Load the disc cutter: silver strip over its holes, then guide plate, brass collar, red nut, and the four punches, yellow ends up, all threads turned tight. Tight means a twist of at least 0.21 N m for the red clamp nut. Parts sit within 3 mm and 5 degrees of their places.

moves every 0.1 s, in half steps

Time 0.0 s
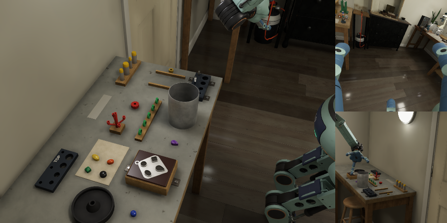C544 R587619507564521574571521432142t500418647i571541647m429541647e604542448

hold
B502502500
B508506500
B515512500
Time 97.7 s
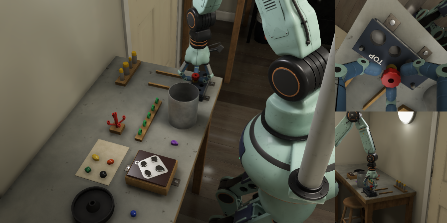C544 R527684487500600502496502400034t500475632i521513632m478513632e547544451

R500500500499438498500
R500500500
hold
hold
Rt500505500i496497500m504498500
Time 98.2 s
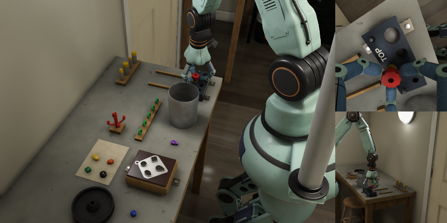C544 R527684487500600501523501403034t500475632i521513632m478513632e547544451

R500500500500504500500
R500500500500506500500m504498500
R500500500500510500500t500499500i496498500m504497500
R500500500501522502500i499500500m501499500
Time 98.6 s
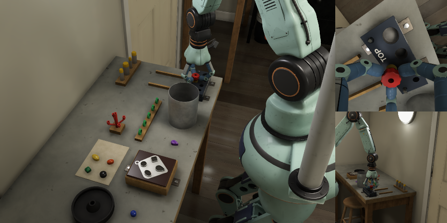C544 R527684487500600501518501402027t500478632i518510633m482511633e547544451

R500500500501538502500t500502499i496498498m503498498
R500500500500566500500t500505498i493497496m506496496
R500500500500592500500t500506497i492496494m508495494
R500500500501602502500i492496495
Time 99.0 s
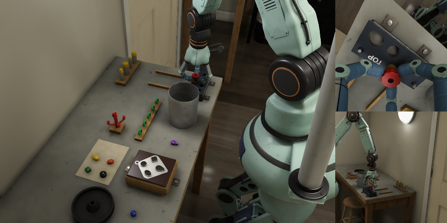C544 R527684486500600502470502404025t500479632i518510632m483511632e547544451

R500500500501604502500m507495495
R500498500500608500500
R500498500498606501500
R500500500499606503500
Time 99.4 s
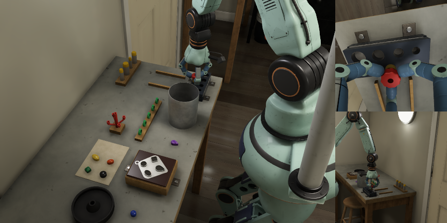C544 R527684486500600502411501454025t500479632i517509632m483511632e547544451

R500498500501606502500
R500498500501606502500
R500498500501606502500
R500498500501608502500
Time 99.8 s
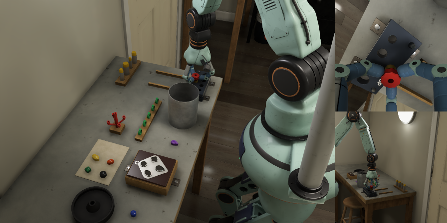C544 R527684487500600502405499532025t500479632i517509632m483511632e547544451

R500498500499604503500
R502498499499606503500
R502498499500606500500
R502498499500606500500
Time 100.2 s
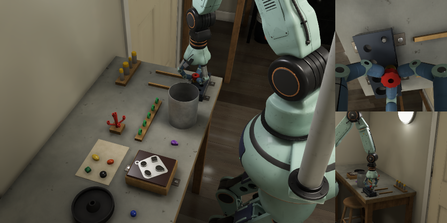C544 R527684487500600502456499590025t500479632i517509632m483511632e547544451

R500498500501606502500
R500498500501606502500
R502498499501608502500
R502498499501606502500
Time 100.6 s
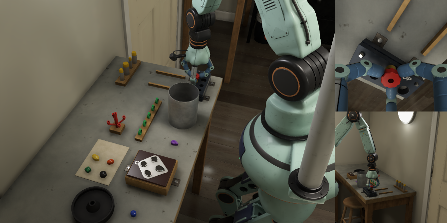C544 R527684487500600502534498594025t500479632i517509632m483511632e547544451

R500498500501604502500
R499498498501608502500
R499498498501608502500
R500498500501606502500
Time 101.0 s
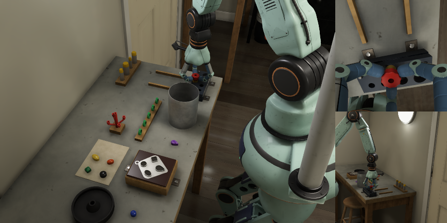C544 R527684487500600502591499542025t500479632i517509632m483511632e547544451

R500498500501608502500
R499498498501606502500i492498496m507496496
R499498498500606500500
R500498500500606500500
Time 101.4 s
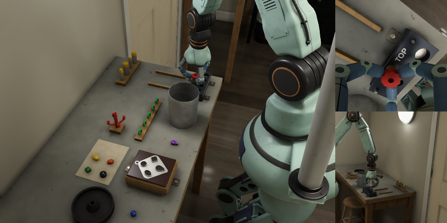C544 R527684487500600502593501463025t500479632i517510632m483511632e547544451

R500498500501598502500
R500498500501562502500
hold
hold
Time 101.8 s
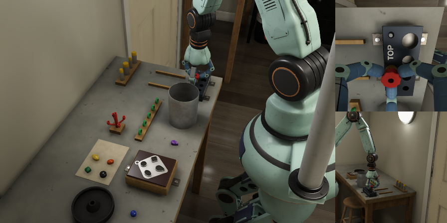C544 R527684487500600502566502425025t500479632i517510632m483511632e547544451

R499498498500500500500
hold
R500498500t500503498i494497496m505497497
R500498500500498500500t500501499i498499499m502499499
R500498500500496500500t500499500i501501500m499501500
R500498500500494500500t500497500i503502500m497502500
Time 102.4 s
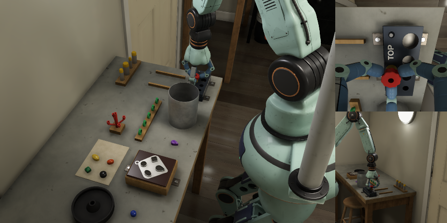C544 R527684487500600502567502426026t500479632i518510633m482511632e547544451

R500498500500490500500t500497500
R500500500499478498500
R500500500499462498500i502501500m499500500
R500500500500436500500m499500500
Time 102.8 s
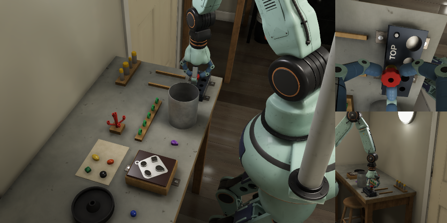C544 R527684487500600501579501439032t500476632i521512632m480513632e547544451

R500500500500412500500t500499501m499500500
R500502500499400498500
R500502500499398498500m499500500
R500500500500398500500
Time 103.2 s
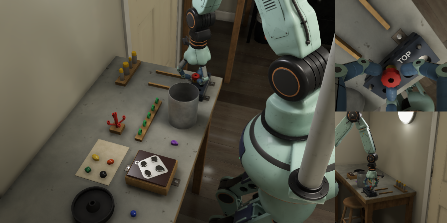C544 R527684487500600501600500505034t500475633i522513633m479513632e547544451

R500500500500396500500
R500500500500398500500
R500500500499396498500
R500500500501396497500
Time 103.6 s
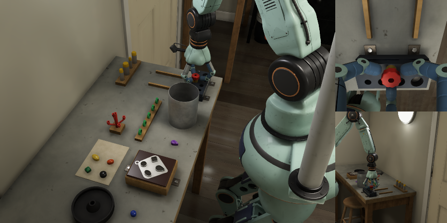C544 R527684487500600501568499573034t500475633i522513633m478513632e547544451

R500500500502396499500
R500500500500398500500
R500500500499398498500
R500500500499396498500
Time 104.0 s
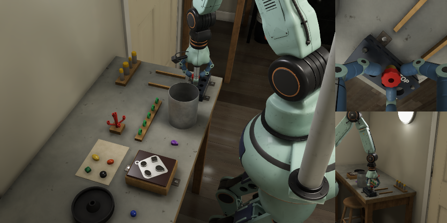C544 R527684487500600502498498600034t500475633i522513633m478513632e547544451

R500500500499396498500
R500500500499396498500
R500500500499396498500
R500500500499396498500
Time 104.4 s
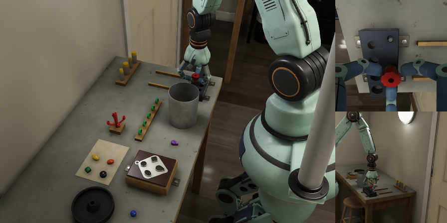C544 R527684487500600501427499569034t500475633i522513633m478513632e547544451

R500500500502398499500
R500502500502396499500
R500500500499398498500
R500500500499396498500
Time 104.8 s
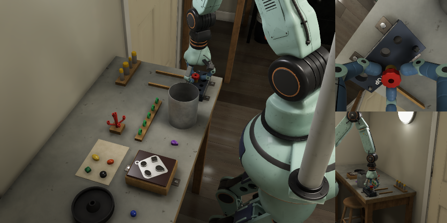C544 R527684487500600502400500499034t500475633i522513633m478513632e547544451

R500500500499398498500
R500500500499400498500
R500500500499398498500
R500500500502398499500
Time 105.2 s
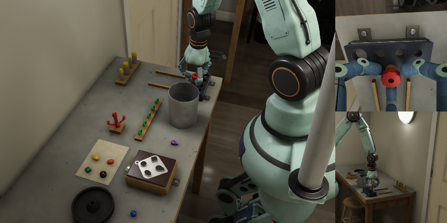C544 R527684487500600501429501430034t500475633i522513633m478513632e547544451

R500500500502404499500
R500500500500440500500
R500500500500478500500
hold
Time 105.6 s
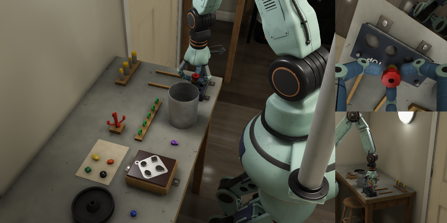C544 R527684487500600502468502405034t500475633i522513633m478513632e547544451

hold
R500500500500504500500t500505500i496497500m504497500
R500500500500506500500
R500502500500506500500t500505500i496498500
